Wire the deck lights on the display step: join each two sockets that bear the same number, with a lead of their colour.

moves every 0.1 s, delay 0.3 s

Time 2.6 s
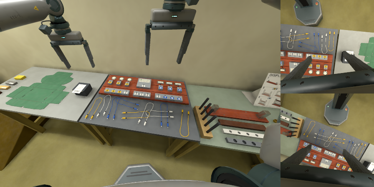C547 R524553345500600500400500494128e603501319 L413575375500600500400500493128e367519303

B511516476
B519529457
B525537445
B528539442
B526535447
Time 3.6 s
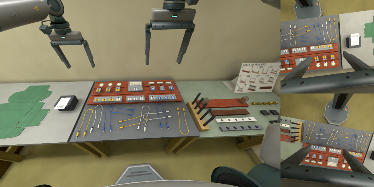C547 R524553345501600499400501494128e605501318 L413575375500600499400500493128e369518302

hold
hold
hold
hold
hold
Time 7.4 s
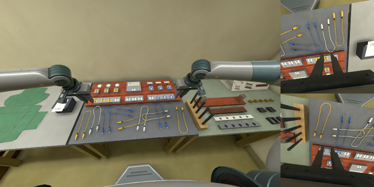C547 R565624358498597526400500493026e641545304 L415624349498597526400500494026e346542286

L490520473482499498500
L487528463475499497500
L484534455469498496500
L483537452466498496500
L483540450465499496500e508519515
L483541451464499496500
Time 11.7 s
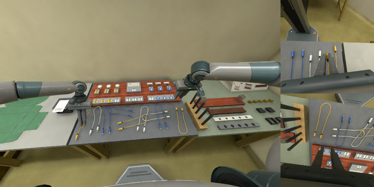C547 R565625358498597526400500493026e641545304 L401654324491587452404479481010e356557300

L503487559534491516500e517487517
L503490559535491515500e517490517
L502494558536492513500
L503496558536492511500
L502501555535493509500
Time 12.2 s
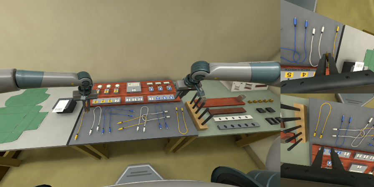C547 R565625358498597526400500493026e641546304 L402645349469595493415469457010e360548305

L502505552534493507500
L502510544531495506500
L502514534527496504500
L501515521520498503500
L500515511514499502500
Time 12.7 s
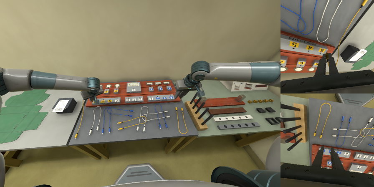C547 R565625358498597526400500493026e641545304 L403645373455583533425485435010e367549312

L499510503508500501500
L500505500504500500500
hold
hold
hold
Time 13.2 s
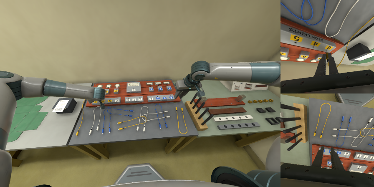C547 R565625358498597526400500493026e641545304 L404651380451571551427499431010e371559315

L499502499
L500504499501500500500
L500506500
L500508499
L500509499
L500511498
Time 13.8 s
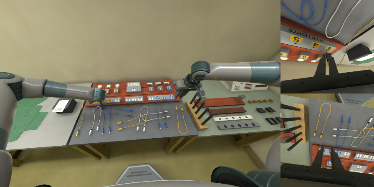C547 R565625358498597526400500493026e641545304 L404652381451570552427500431010e371560315

L500513498
L500516498
L500514498
hold
L500507498
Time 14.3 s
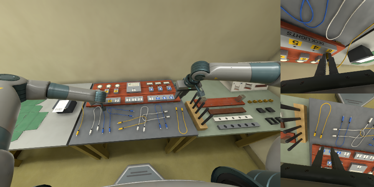C547 R565625358498597526400500493026e641546304 L404655381450569553427500431010e372562316

L500503498
L500500499
L500499499e499493500
Le501496501
L500498499
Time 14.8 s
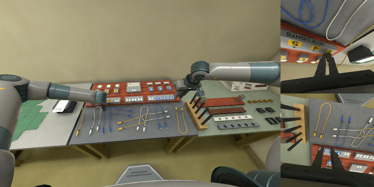C547 R565626359498597526400500493026e641546305 L404655381450569553428500431010e372563316

hold
hold
L500498499500500500516
hold
hold
hold
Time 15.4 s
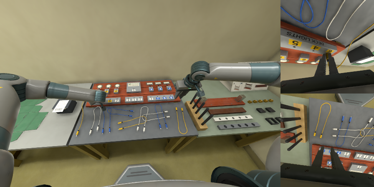C547 R565626358498597526400500493026e641546304 L404655381451570552427500431010e372561315

L503497496
L509491489
L518482480495501499500
L527471469487502499500
L525470459477503497500
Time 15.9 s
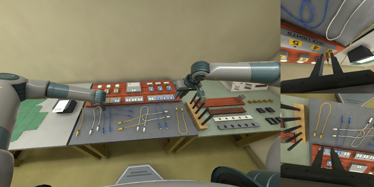C547 R565626358498597526400500493026e641546304 L405655380451570552427500431026e372561315

L514477450469505496500
L498490445464506494500
L486499444462507492500
L479505444462508489500
L476508446463508487500
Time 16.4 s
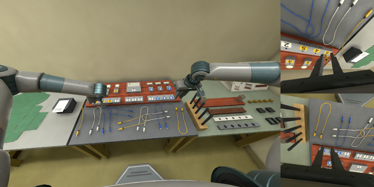C547 R565626358498597526400500493026e641546304 L412645366455583534424485436026e372553316

L475510447464509485500
L474511449465509484500
L474512450466509482500
L473514451467509481500
L474516453468508479500
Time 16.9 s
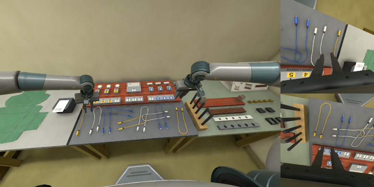C547 R565626358498597526400500493026e641546304 L404647346468595494415469457026e361549306

L474519454469508478500e492524489
L477520459473507478500e497526495
L480521465477506480500
L485519474482504483500
L490515482487503487500
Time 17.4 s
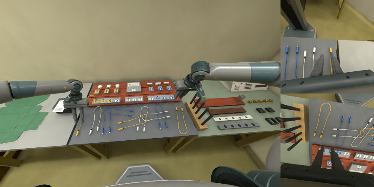C547 R565626358498597526400500493026e641546304 L393654326491587452404480482026e354556297

L494510489492502492500
L497505494496501496500
hold
L500500498
hold
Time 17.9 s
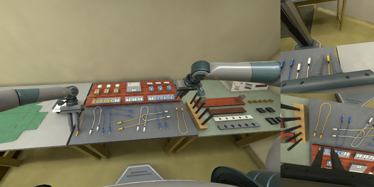C547 R565625358498597526400500493026e642545304 L387661315506571430400500490026e354565296

hold
L500506500
L501512500499501501500
L501517500
L501518500
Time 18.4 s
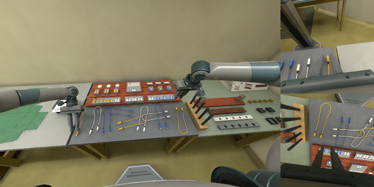C547 R565625358498597526400500493026e641545304 L386662315507571430400500491026e354566297

L500516499
L500511499
L500506499
hold
hold
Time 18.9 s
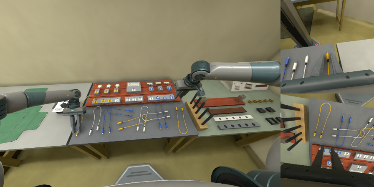C547 R565625358498597526400500493026e641545304 L387669315506570429400499491026e357570299

L500499499501500500474
hold
hold
hold
hold
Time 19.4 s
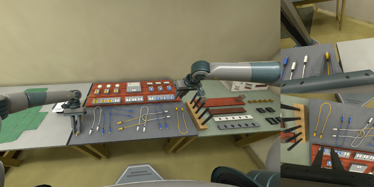C547 R565625358498597526400500493026e641545304 L387670315506571429400499491011e357571299

hold
L502491503
L503481507503500502500
L507466517508499506500e496473500
L510454526514498510500e494462499
L514447538519497513500e497457502
L517447547522497514500e502458507
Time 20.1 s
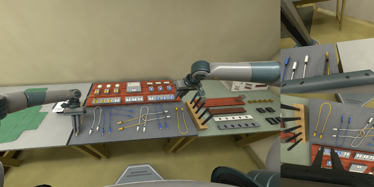C547 R565625358498597526400500493026e642545304 L387668316505571430400499491010e357570299

L520451555523496514500
L522456561524496514500
L523463564525495514500
L524468566526495513500
L525473567527495512500e525476523
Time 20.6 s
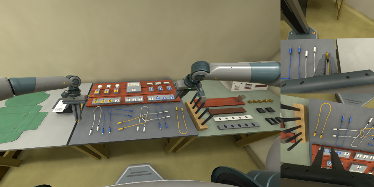C547 R565625358498597526400500493026e641545304 L393648332494587451402485486010e355553300

L525477568528495511500
L525480569528495510500
L524484569528495509500
L523489570529495508500
L522494569529496508500
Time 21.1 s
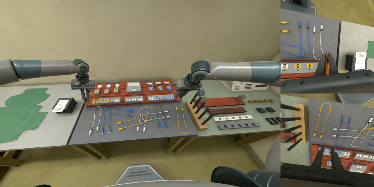C547 R565625358498597526400500493026e641545304 L403635360479597485408475471010e364542308

L521502569529496507500
L520509567529496506500
L517522561529496505500
L514534552528497504500
L510541537525498503500
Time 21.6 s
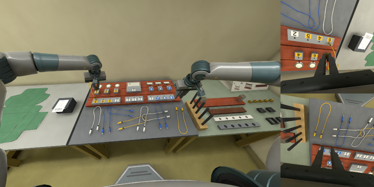C547 R565625358498597526400500493026e641545304 L413631389467592522413480455010e377540318

Re498501502 L507542523521499502500e516538509
L503536510516499501500e510533505
L500527502511500501500e507525503
L499516499507500500500
hold
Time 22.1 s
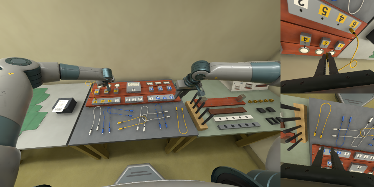C547 R565625358498597526400500493026e641545304 L419643410461576551416494445010e387553325

L499502498501500500500
hold
hold
hold
hold
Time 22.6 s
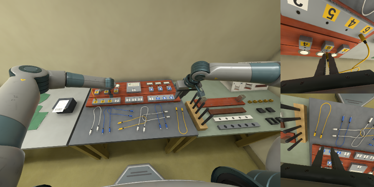C547 R565626358498597526400500493026e641546304 L420651411460570559417500445010e388560326

hold
L499499499
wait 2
L499501499
L498503500
L499505500
L499507500
L500509499
L499511498
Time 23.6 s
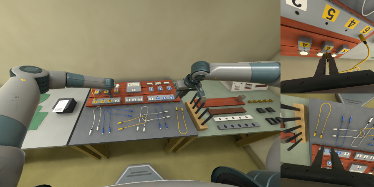C547 R565626358498597526400500493026e641546304 L419652411460570559417499445010e388560326

L499514498
L499517498
L499516498499500499500
hold
L499508498
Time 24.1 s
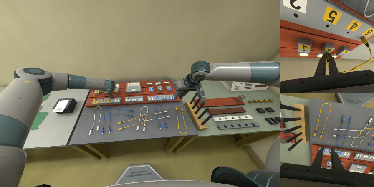C547 R565626358498597526400500493026e641546305 L419654412460569560417499445010e389563327

L499502498
L499499498
L499497498
hold
hold
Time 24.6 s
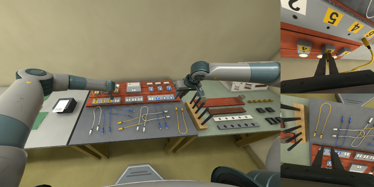C547 R565626359498597526400500493026e641546304 L419656412460569560417499445010e390564326

hold
L499497498500500500515
hold
hold
hold
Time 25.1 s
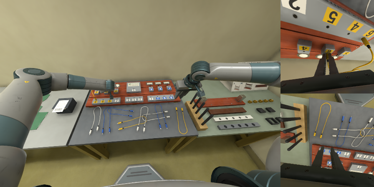C547 R565626358498597526400500493026e641546303 L419655411460570559417499445016e389563325

L502497496
L507491489
L515481477496500500500
L523470464489501499500
L524463452480502498500
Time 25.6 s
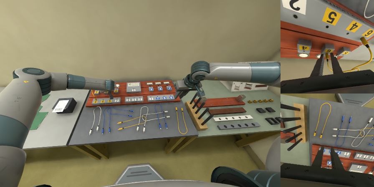C547 R565626358498597526400500493026e641546304 L420655410460570559417499445025e389562326

L519463441471503497500
L509470433465505496500
L501480428462506494500
L495492426461506493500
L493503426462507491500
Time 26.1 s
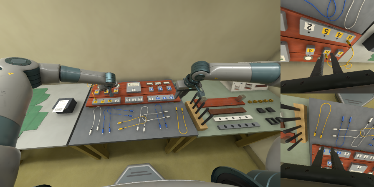C547 R565626358498597526400500493026e641546304 L427643393463583543415488448025e387552325

L492511427462507489500
L492517428463507487500e482517489
L492521429463507486500e483522489
L492525431464507484500e486528491
L491527434465507483500
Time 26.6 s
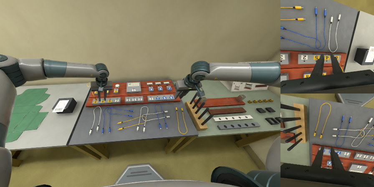C547 R565626358498597526400500493026e641546304 L425641364474597497409475468025e378546320

L492530437467506482500
L493529443470505483500
L494529451474504484500
L495525463479503486500
L496520474485502490500
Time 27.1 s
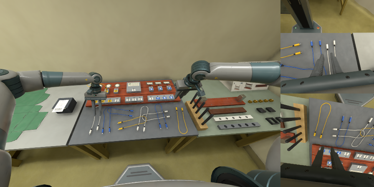C547 R565625358498597526400500493026e641545304 L422652336493587451402485488025e371557315

L498513484490501493500
L499507491
hold
hold
hold
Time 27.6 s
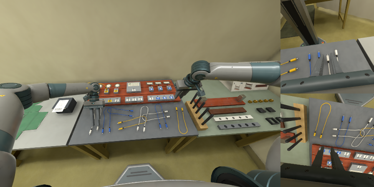C547 R565625358498597526400500493026e641545304 L420661324504571430400500494025e371571312

L500506499500499501500
L500512499500498501500
L500517499
L500518499
L500515499
L500511499
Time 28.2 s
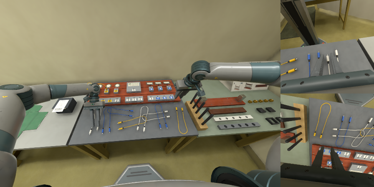C547 R565625358498597526400500493026e641545304 L420663323505571429400500493025e371573313

hold
hold
hold
L500500499501500500474
hold
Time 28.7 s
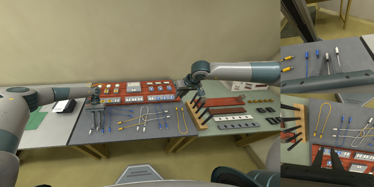C547 R565625358498597526400500493026e641545304 L420669323505570429400499492025e373577313

hold
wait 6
L501500500
hold
hold
L500500499
